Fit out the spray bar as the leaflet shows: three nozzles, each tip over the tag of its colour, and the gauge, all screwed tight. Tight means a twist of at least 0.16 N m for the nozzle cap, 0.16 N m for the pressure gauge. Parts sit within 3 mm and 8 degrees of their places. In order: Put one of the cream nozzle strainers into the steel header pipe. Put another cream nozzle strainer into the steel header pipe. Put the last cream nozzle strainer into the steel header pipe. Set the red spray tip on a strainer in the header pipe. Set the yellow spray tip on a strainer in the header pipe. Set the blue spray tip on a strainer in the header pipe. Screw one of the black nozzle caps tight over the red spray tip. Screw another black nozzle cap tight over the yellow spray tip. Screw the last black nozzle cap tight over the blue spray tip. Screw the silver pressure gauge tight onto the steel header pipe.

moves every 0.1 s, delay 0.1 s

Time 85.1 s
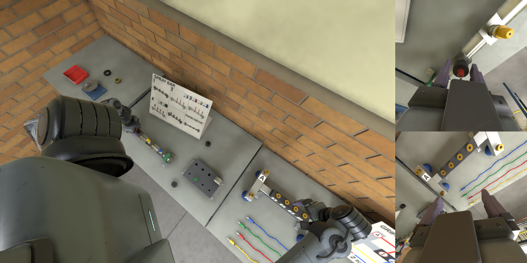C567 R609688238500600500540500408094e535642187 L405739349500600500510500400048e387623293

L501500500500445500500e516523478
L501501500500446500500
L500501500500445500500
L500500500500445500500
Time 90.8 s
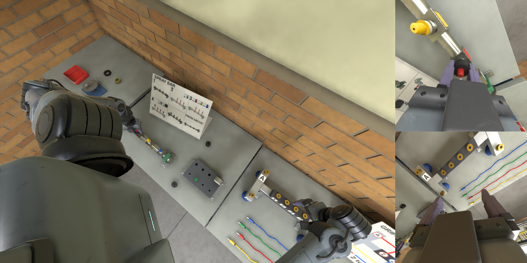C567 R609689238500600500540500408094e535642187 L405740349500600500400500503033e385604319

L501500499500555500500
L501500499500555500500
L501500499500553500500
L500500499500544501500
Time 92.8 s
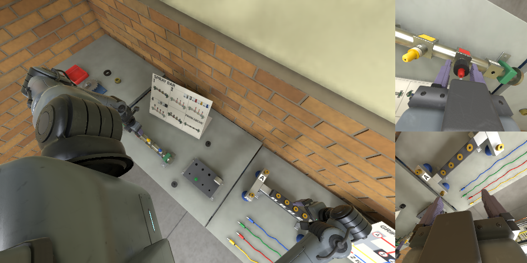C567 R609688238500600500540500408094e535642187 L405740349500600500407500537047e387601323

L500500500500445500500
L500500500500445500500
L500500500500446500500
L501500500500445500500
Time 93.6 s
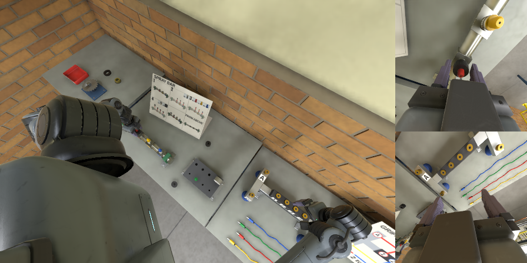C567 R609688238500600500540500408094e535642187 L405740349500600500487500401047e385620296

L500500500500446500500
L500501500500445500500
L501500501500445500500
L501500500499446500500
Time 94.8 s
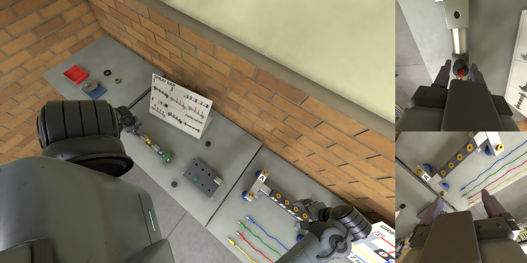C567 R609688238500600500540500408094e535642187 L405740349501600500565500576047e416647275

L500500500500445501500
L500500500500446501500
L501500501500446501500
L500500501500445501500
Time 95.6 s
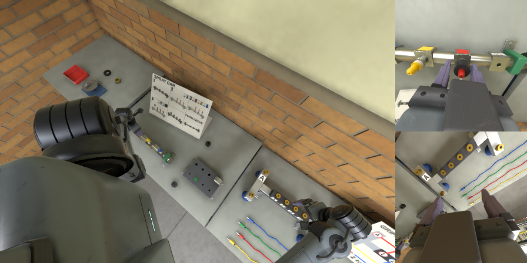C567 R609688238500600500540500408094e535642187 L406740349501600499422501563047e441653274

L499500500500482501500
hold
hold
hold
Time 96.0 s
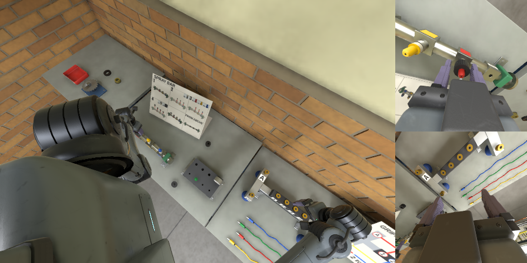C567 R609688238500600500540500408094e535642187 L405740349500600500407500536046e445654274

hold
hold
hold
L501500501500513499490
L501500501500528499500e487499498
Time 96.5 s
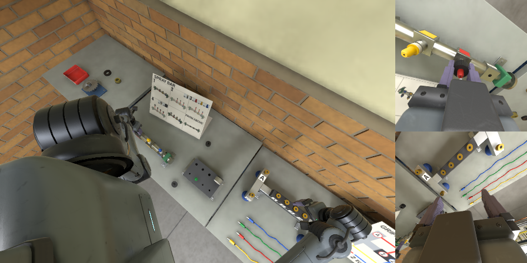C567 R609688238500600500540500408094e535642187 L405740349500600500408500538033e444653274

L501500501500541500500
L501500501500551500500
L502500501500555500500
L502500501500555500500e469493501
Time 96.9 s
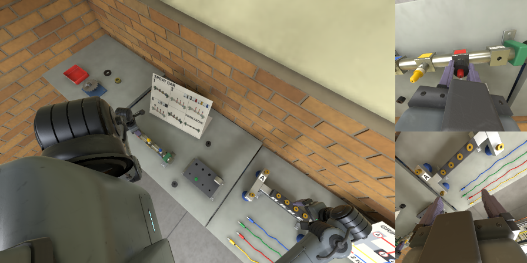C567 R609688238500600500540500408094e535642188 L405740349500600500462500593033e434652273

L502500500500554500500
L502500500500554500500
L502500500500555500500
L502500500500555500500
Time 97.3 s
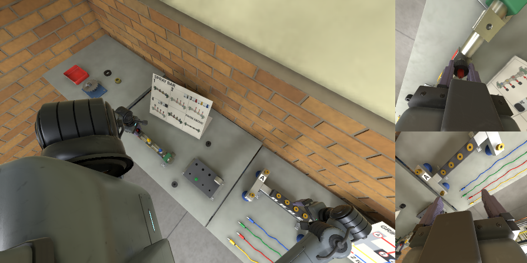C567 R609689238500600500540500408094e535642187 L405740349500600500535500594033e423649273

L502500500500555500500e464484509
L502500499500554500500
L502500499500554500500
L501500499500554500500
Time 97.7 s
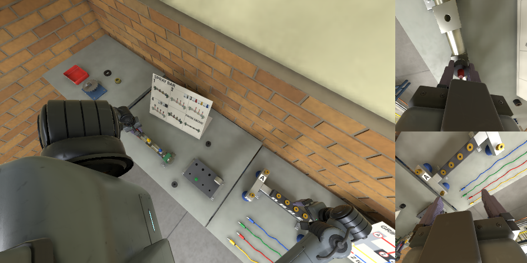C567 R609689238500600500540500408094e535642187 L405740349500600500594500535033e407642277

L501500499500555500500
L501500499500555500500
L501500499500554500500
L501500499500554500500
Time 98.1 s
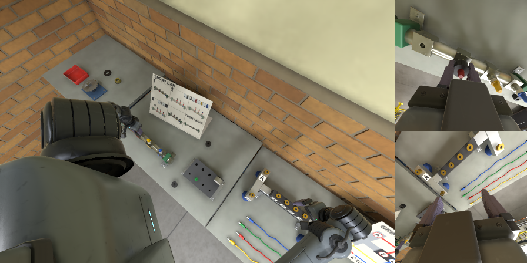C567 R609688238500600500540500408094e535642187 L405740349500600500583500444033e393631286

L501500499500554500500
L500500499500555500500
L500500499500555500500
L500500500500555500500
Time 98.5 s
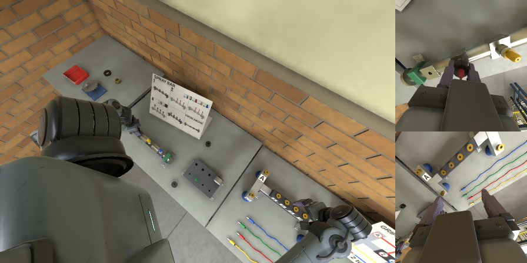C567 R609688238500600500540500408094e535642187 L405740349500600500522500403033e388624293

L500500500500554500500e493480523
L500500500500554500500
L500500500500555500500
L500500500500553500500
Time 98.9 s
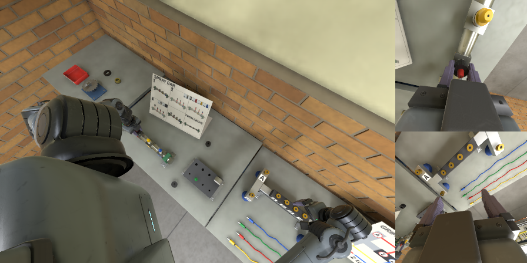C567 R609688238500600500540500408094e535642187 L405740349500600500433500426033e384612307

L500500500500544500500
L500500500500533500500
L500500500500518500500
hold
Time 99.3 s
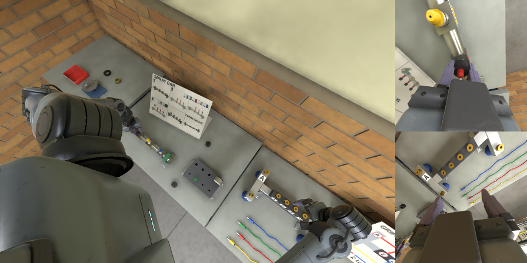C567 R609688238500600500540500408094e535642187 L405740349500600500406500467033e384608313

hold
L500500500500507500500
L500500501500515500500
L501500501500518500500e502496506
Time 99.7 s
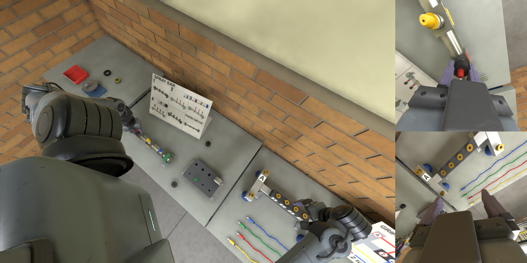C567 R609688238500600500540500408094e535642187 L405740349500600500403500476033e384607315

L501500501500518500500
L501500500500518500500
L501500500500518500500
L501500500500514500500
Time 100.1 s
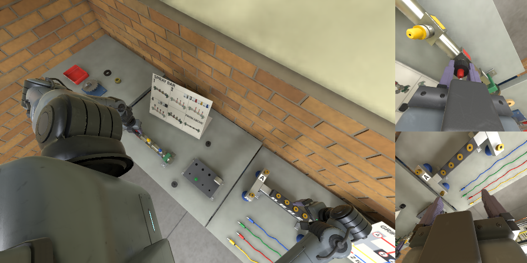C567 R609688238500600500540500408094e535642187 L405740349500600500400500504033e385605318

L501500500500509500500
L500500500500498500500
hold
hold
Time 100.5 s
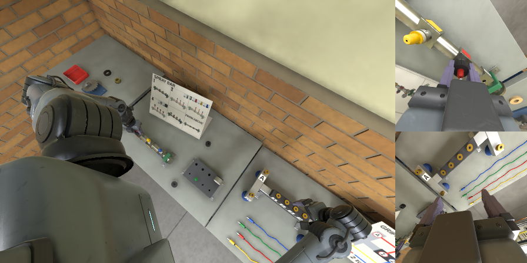C567 R609688238500600500540500408094e535642187 L405740349500600500401500510033e386604320

hold
hold
L500500500500512500500
L500500500500526500500
L500500500500532500500
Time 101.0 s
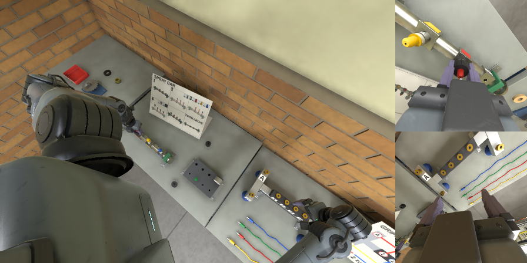C567 R609688238500600500540500408094e535642187 L405740349500600500402500521033e386603321

L500500499500533500500
L500500499500534500500
L501500499500532499515
L501500500500519500512
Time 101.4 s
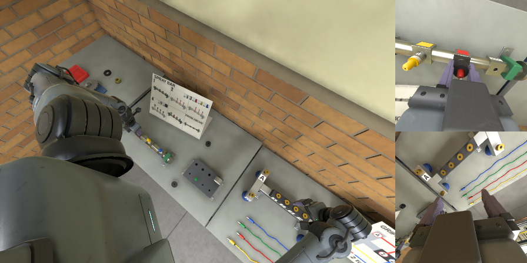C567 R609688238500600500540500408094e535642187 L405740349500600500423500564035e389600327

L501500500500507500500
hold
hold
hold
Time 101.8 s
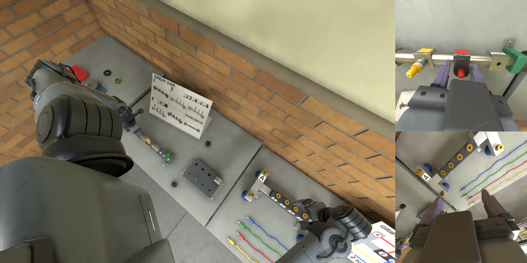C567 R609688238500600500540500408094e535642187 L405740349500600500431500572049e391599329

hold
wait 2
L500491500500491500500e494494497
L500483500500483500500
L500484500500483500500
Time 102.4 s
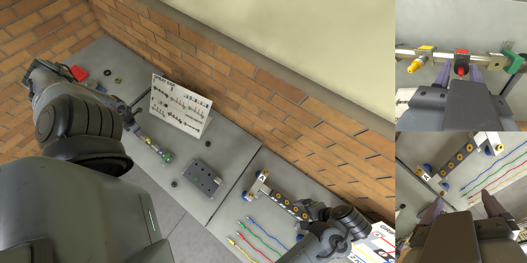C567 R609688238500600500540500408094e535642187 L405737349500600500425500566047e390598329

L502489500500484500500e492494494
L502491498500484500500e480508470
L500490498500485500500e477514461
L498490497499485500500e485509472
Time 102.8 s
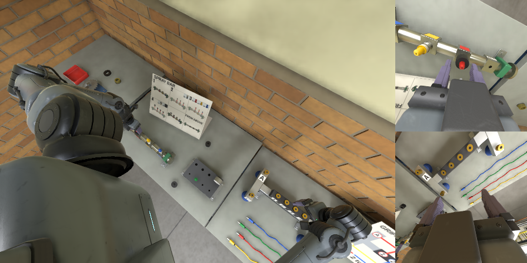C567 R609688238500600500540500409094e535642187 L406732349500600500410500544047e384596322

L502490499500484500507e489506477
L508489483500473500500e486510464
L516488463500460500500e483513449
L522494451500453500500e488519443
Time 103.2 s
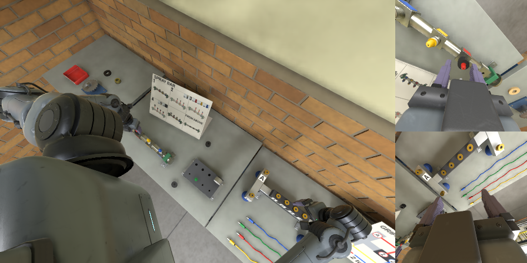C567 R609688238500600500540500408094e535642187 L408727343500600500400500509047e378600308

L525502447500452500500e495523442
L528507446500452500500e502525441
L529509447500452500500e509526439
L530510448500452500500
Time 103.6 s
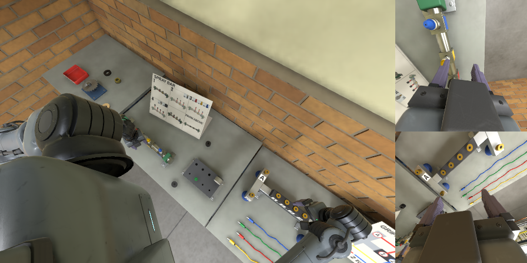C567 R609688238500600500540500408094e535642187 L420728320500600500420500440054e375609282

L533511449500452500500
L536511453500452500500
L539510455500452500500
L542510458500452500500e538515444
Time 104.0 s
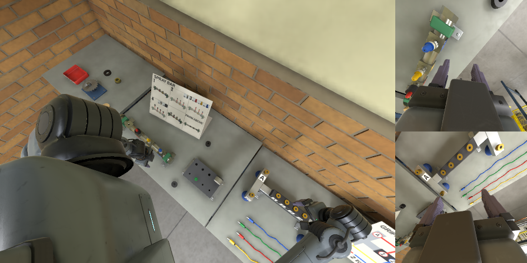C567 R609688238500600500540500408094e535642187 L435732299500600500483500401054e385619255

L545511461500452500500e532512461
L546515464500453500500e520512487
L543518467500454500500e514516504
L538525471500462500500e516520510
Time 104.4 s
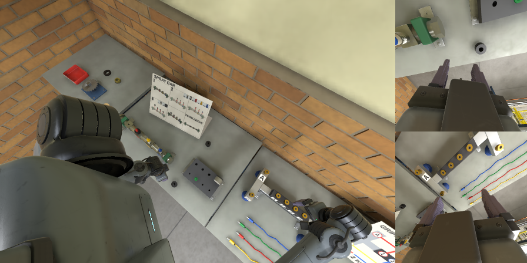C567 R609688238500600500540500408094e535642187 L456738282500600499555499416054e399625239

L530532477500475500500e519522514
L518530487500487500500e517518513
L507523495
L501513498
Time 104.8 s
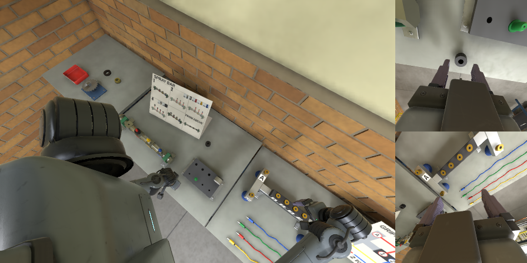C567 R609688238500600500540500408094e535642187 L467752273500600500579499439054e407635245

L500504499500500500500
hold
hold
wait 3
L499505500
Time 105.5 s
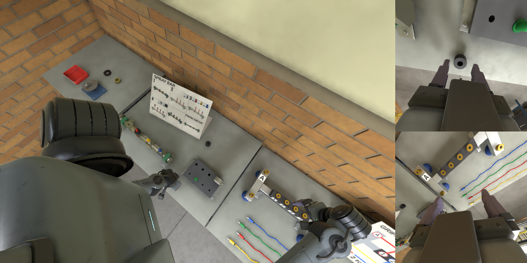C567 R609689238500600500540500408094e535642187 L467753273500600500579499439054e408636245

L498510500
L498513500
L499515500
L500514500
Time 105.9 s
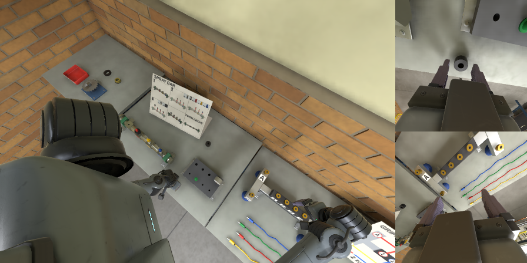C567 R609689238500600500540500408094e535642187 L466757273500600499579499439054e410637246

L500511500
L500506500
hold
hold
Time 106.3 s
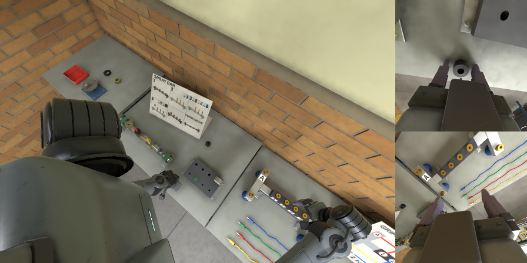C567 R609688238500600500540500408094e535642187 L466762273500600500579499439054e412639247

L500500500501500501472
hold
L500500500500500500500
hold
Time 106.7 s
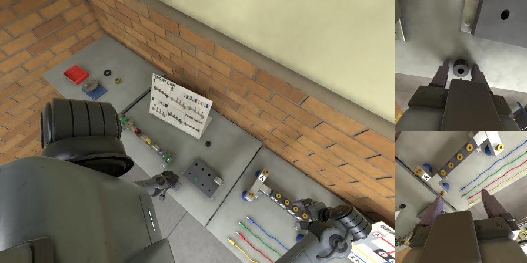C567 R609689238500600500540500408094e535642187 L466762273500600500579501439054e412639247

hold
hold
hold
hold
L500492500
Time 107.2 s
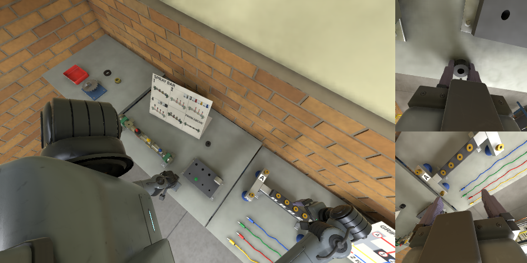C567 R609689238500600500540500408094e535642187 L466762273500600500579500439034e412639247

L500482501
L497469503
L495459508
L489454517
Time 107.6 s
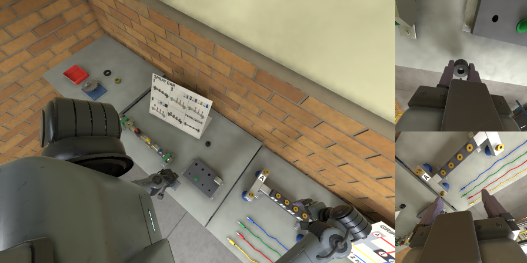C567 R609688238500600500540500408094e535642187 L466751274500600500579500439034e408636245

L484455525
L478462534
L474471541500499500500e495491491
L471480546500493500500e499500501
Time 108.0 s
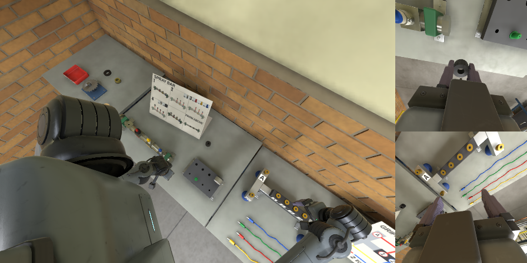C567 R609689238500600500540500408094e535642187 L456732289500600500580500440034e399626240

L468487548500484500500e505508507
L468492548500471500500e511515511
L469494547499461500500e520522512
L468495548499458500500e521524518
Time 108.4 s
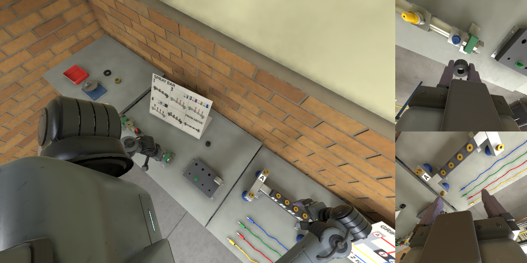C567 R609688238500600500540500408094e535642187 L443727307500600501595500469034e401630242

L469496547500457500500e523525523
L470498545500456501500e526525524
L475501539500458500500e525522525
L482504528500468500500
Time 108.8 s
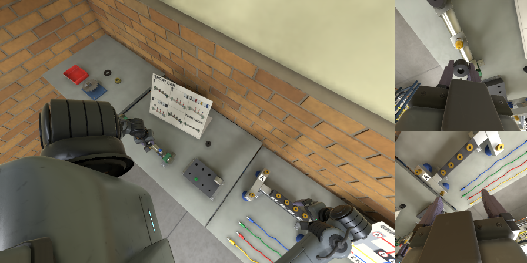C567 R609688238500600500540500408094e535642187 L429726327500600500594500535034e412641252

L488505517500479501500
L495503508500490501500
L499501502
hold
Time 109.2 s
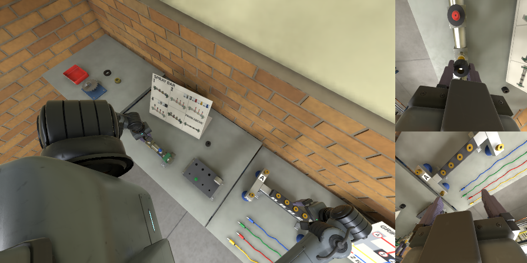C567 R609688238500600500540500408094e535642187 L425728334500600500581500559034e417645258

L500500499500500500500
L500500500
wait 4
L501501500
L501503500
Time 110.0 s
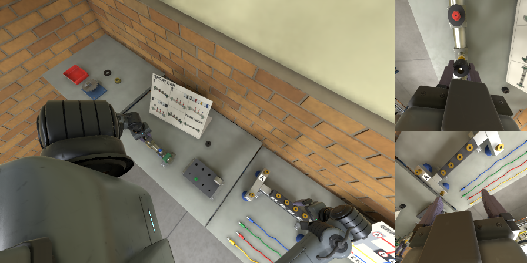C567 R609688238500600500540500408094e535642187 L425728334500600500581500559034e417645258

L501504500
L500505500
L500505500
L500505499
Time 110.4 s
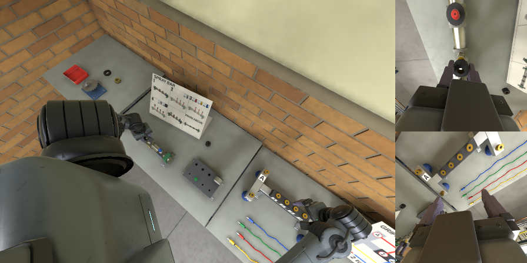C567 R609688238500600500540500408094e535642187 L425730334500600500581500559034e417645258

L500506500
L500506500
L500505500
L500505500
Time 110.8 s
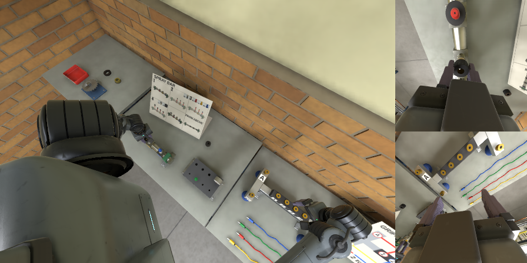C567 R609688238500600500540500408094e535642187 L425732334500600500581500559034e416644258

L500505500
L500505500
L500506500
L500506500
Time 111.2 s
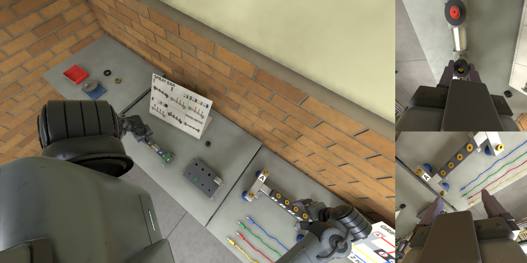C567 R609688238500600500540500408094e535642187 L425735334500600500581500559034e415644259

L500505500
L499505500
L499505500
L500505500
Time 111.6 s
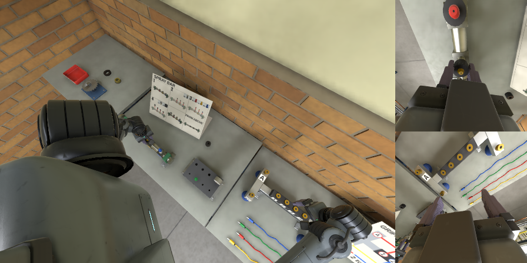C567 R609688238500600500540500408094e535642187 L425737334500600500581500559034e415644259

L501505500
hold
L500500500
hold
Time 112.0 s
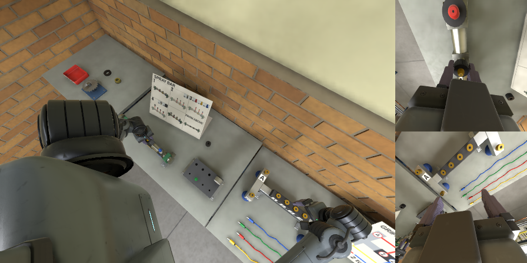C567 R609688238500600500540500408094e535642187 L425738334500600500581500559034e414644260

hold
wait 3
L501501500500513500500
L501501500500528500500
L501501500501541500500
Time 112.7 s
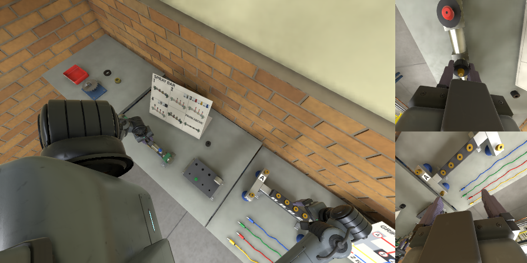C567 R609688238500600500540500408094e535642187 L425738334500600500588500547034e413643260

L501501500501551500500
L501501500500555500500
L501501500500555500500
L501501500500556500500
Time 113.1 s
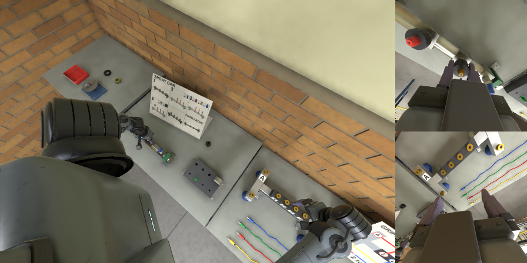C567 R609688238500600500540500408094e535642187 L425738334500600500596500472034e399636268

L501501500500556500500
L501501500500556500500
L501501500500555500500
L501501500500555500500
